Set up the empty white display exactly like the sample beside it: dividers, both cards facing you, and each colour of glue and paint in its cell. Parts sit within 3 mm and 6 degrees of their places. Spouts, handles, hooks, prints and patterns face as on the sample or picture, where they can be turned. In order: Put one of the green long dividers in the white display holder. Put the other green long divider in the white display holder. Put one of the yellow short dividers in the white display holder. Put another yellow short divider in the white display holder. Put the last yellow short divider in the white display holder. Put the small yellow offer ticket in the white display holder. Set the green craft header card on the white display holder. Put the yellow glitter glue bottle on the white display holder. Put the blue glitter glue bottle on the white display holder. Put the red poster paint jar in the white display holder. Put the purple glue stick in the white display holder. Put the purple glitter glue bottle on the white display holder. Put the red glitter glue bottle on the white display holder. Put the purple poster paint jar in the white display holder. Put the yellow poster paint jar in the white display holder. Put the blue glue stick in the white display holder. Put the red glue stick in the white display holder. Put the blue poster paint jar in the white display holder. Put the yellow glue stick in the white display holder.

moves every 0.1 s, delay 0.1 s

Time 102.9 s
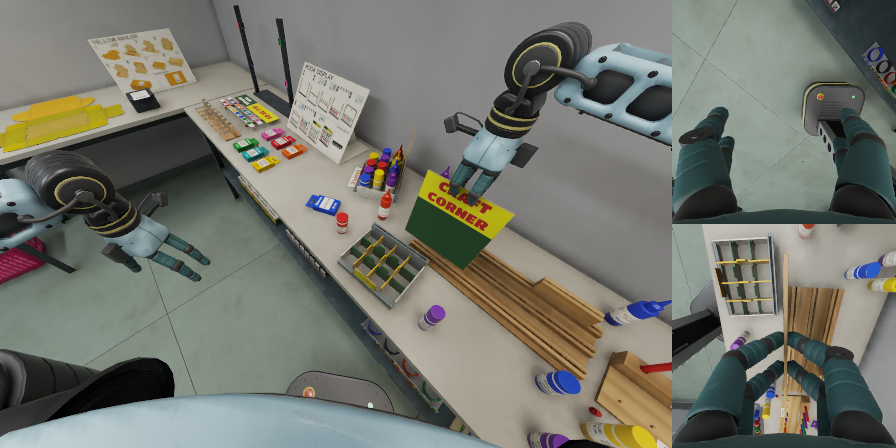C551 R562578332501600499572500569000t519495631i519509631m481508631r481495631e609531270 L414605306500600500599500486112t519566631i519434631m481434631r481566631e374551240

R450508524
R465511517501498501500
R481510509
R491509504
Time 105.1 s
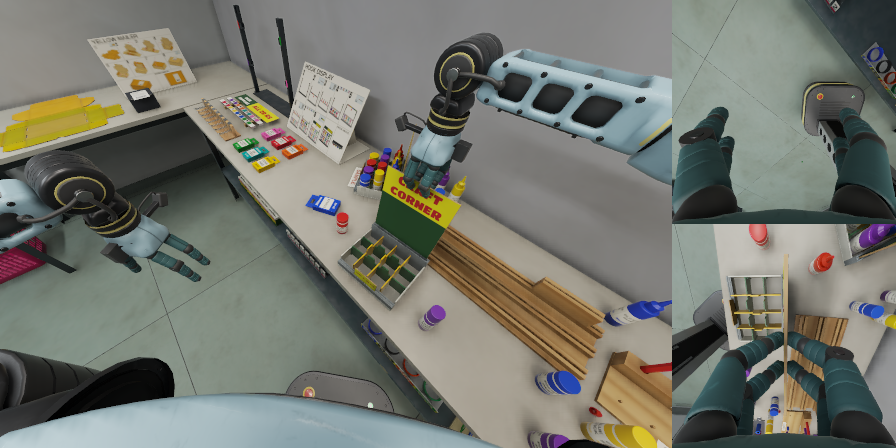C551 R546582341500600500570500571000t519495631i519509631m481508631r481495631e595531282 L414605305500600500599500486112t519566631i519434631m481434631r481566631e374551240

R502505498
R502506499
R501507499
R501507499
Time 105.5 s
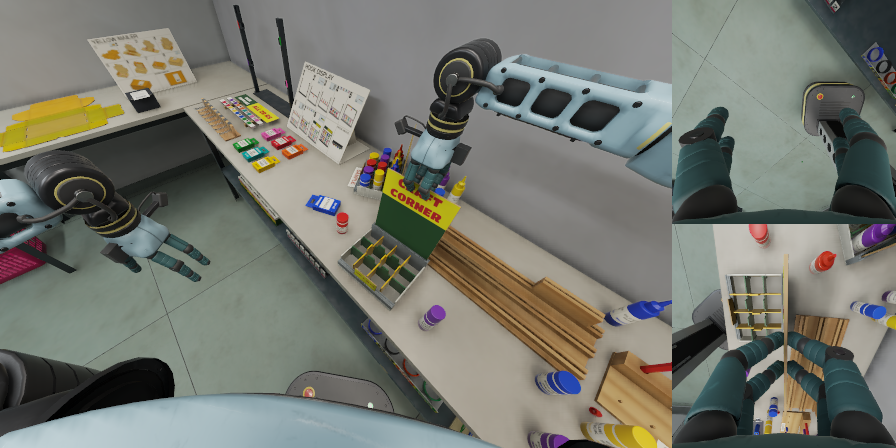C551 R546584340500600500569500572000t519495631i519509631m481508631r481495631e595532282 L414605305500600500599500486112t519566631i519434631m481434631r481566631e374551240

R501508499
R501507498
R501507498
R500507498
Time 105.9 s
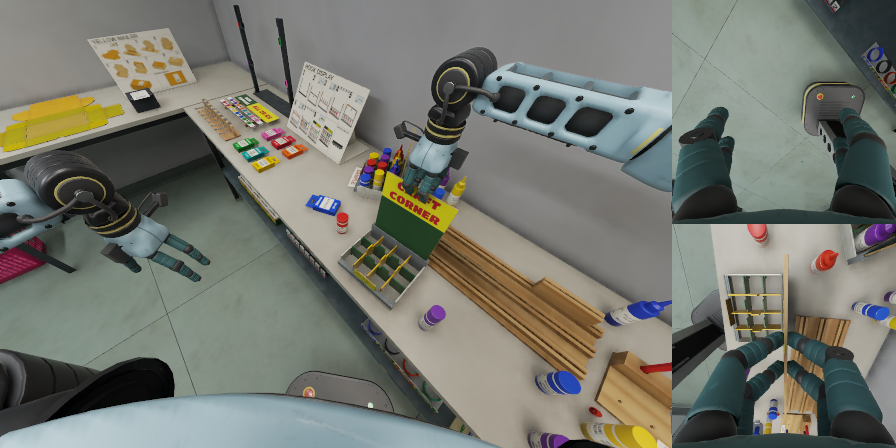C551 R546586341500600500569500572000t519495631i519509631m481508631r481495631e596533282 L414605305500600500599500486112t519566631i519434631m481434631r481566631e374551240

R500507499
R500508499
R501508499
R501508499
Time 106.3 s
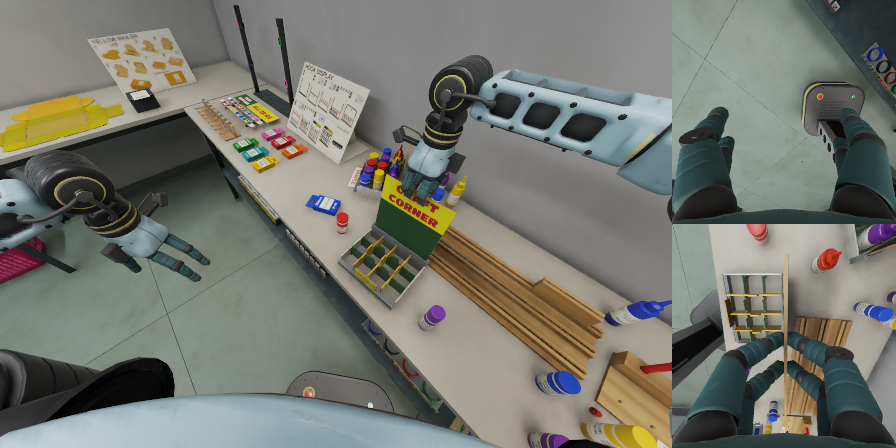C551 R546589340500600500569500572000t519495631i519509631m481508631r481495631e596534282 L414605305500600500599500486112t519566631i519434631m481434631r481566631e374551240

R501507499
R501507499
R501507499
R501507499
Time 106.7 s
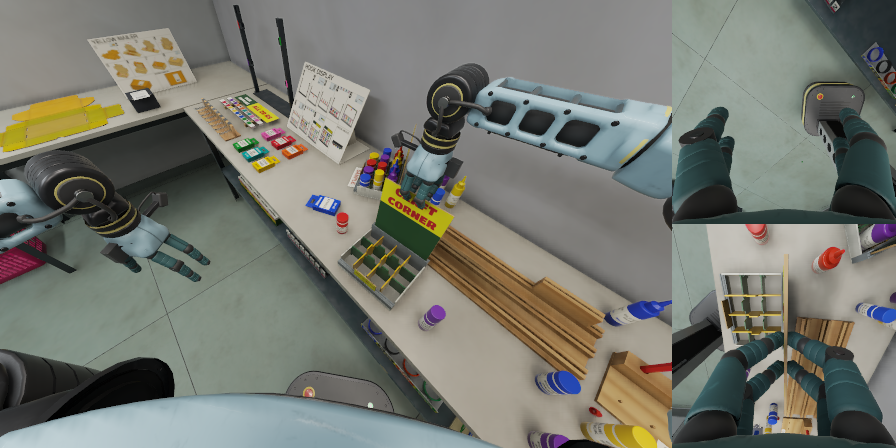C551 R546591341500600500569500572000t519495631i519509631m481508631r481495631e596535282 L414605305500600500599500486112t519566631i519434631m481434631r481566631e374551240

R500507499
R500507498e498499501
R500507498
R501507498
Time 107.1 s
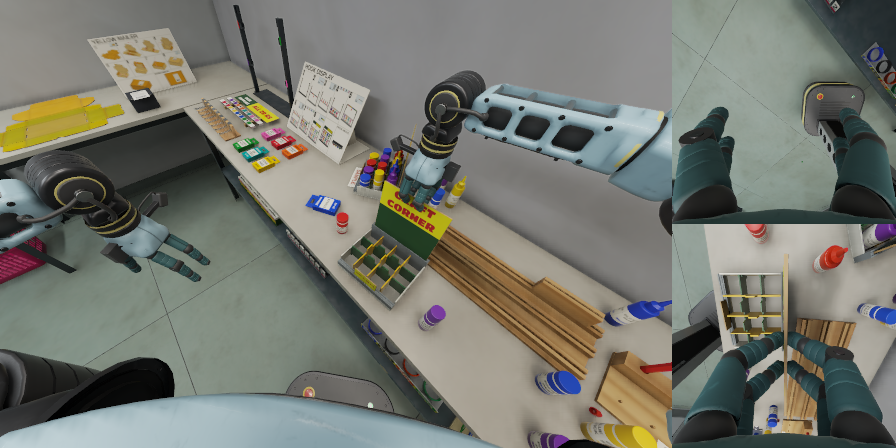C551 R546594341500600500569500572000t519495631i519509631m481508631r481495631e596535282 L414605305500600500599500486112t519566631i519434631m481434631r481566631e374551240

R501507499
R501507499
R501507499
R501507499
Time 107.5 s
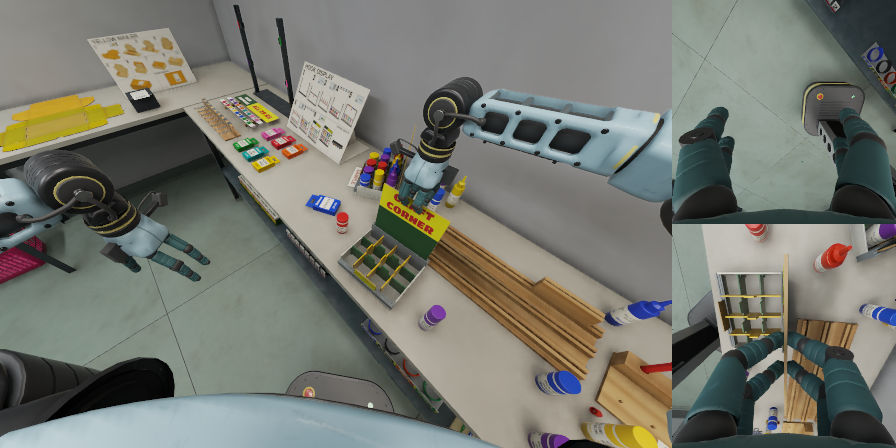C551 R546596341500600500569500572000t519495631i519509631m481508631r481495631e596535282 L414605305500600500599500486112t519566631i519434631m481434631r481566631e374551240

R501507499
R501508498
R500508498
R500506498
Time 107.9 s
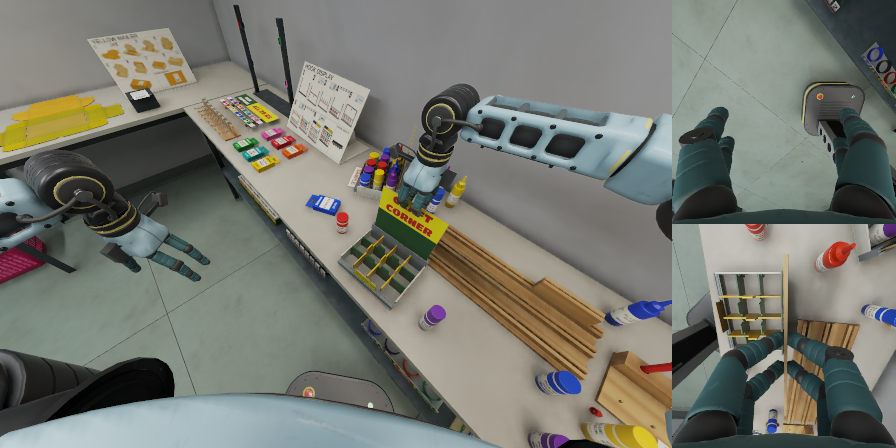C551 R546598340500600500569500572000t519495631i519509631m481508631r481495631e596536283 L414605305500600500599500486112t519566631i519434631m481434631r481566631e374551240

R501504499
R501499499
hold
hold
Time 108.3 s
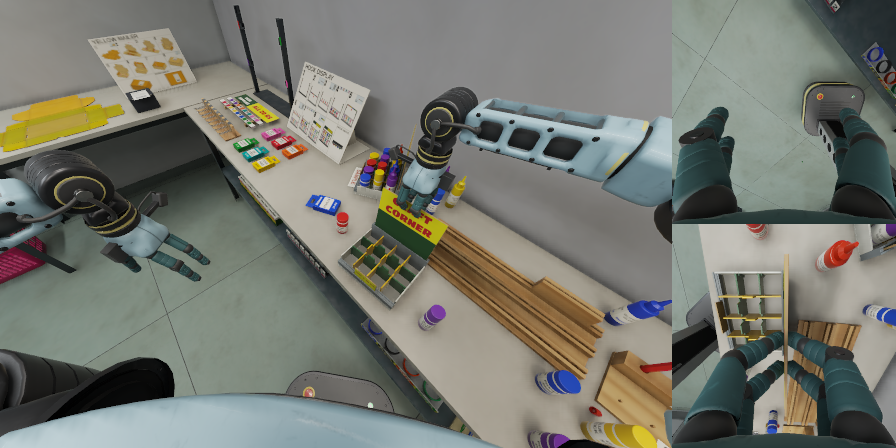C551 R546599341500600500569500572000t519495631i519509631m481508631r481495631e596537283 L414605306500600500599500486112t519566631i519434631m481434631r481566631e375551240

hold
hold
hold
hold
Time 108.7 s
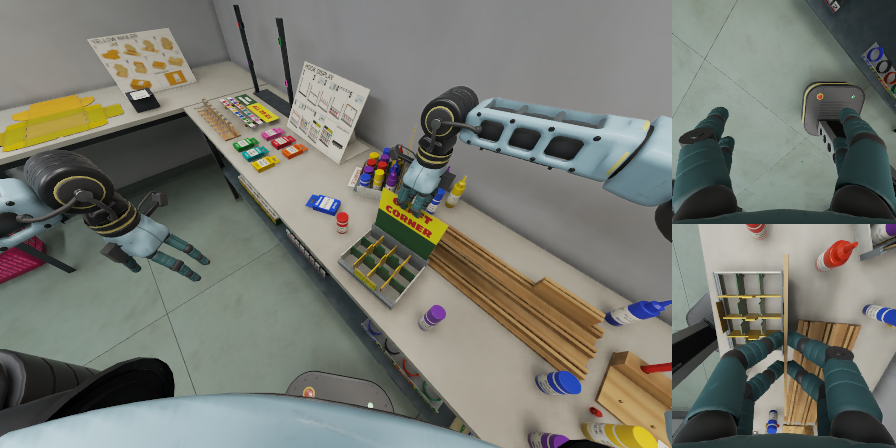C551 R546598340500600500569500572000t519495631i519509631m481508631r481495631e596537283 L414605305500600500599500486112t519566631i519434631m481434631r481566631e374551240

hold
R501500499
hold
hold
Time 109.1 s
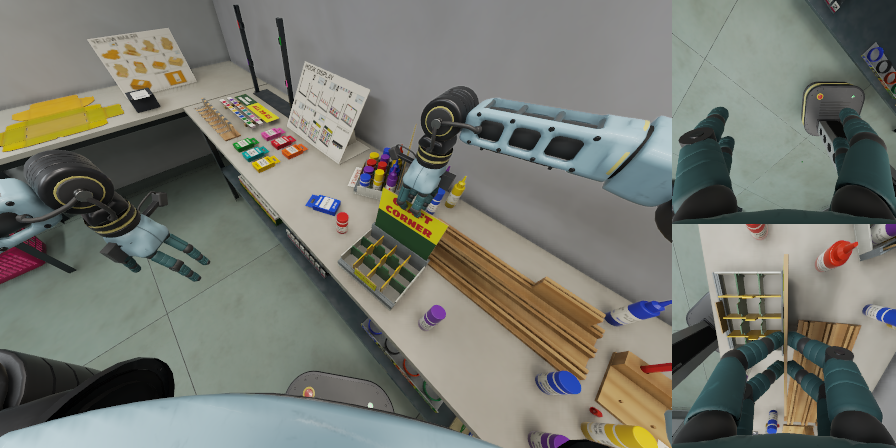C551 R546599340500600500569500572000t519495631i519509631m481508631r481495631e596537283 L414605305500600500599500486112t519566631i519434631m481434631r481566631e374551240

hold
hold
hold
hold
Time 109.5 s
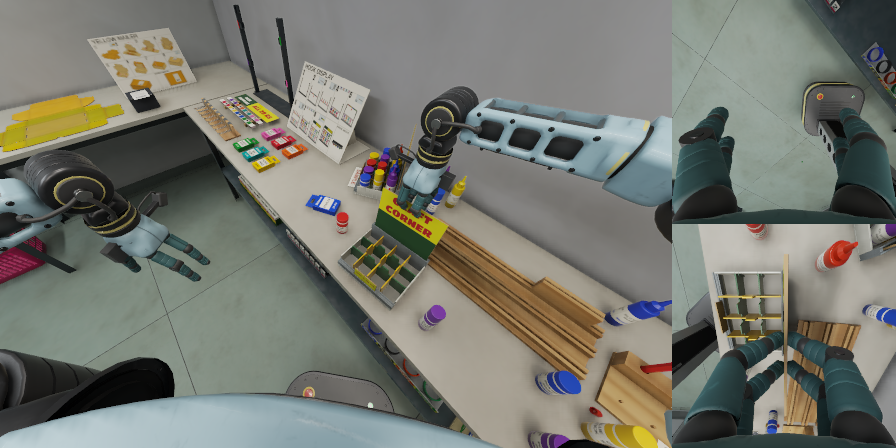C551 R546599340500600500569500572000t519495631i519509631m481508631r481495631e596537283 L414605305500600500599500486112t519566631i519434631m481434631r481566631e374551240

hold
R501499499t500507497i500486493m500486493r500513493
Rt500502499i500496498m500496498r500504498
R501498499t500499500i500501500m500501500r500499500
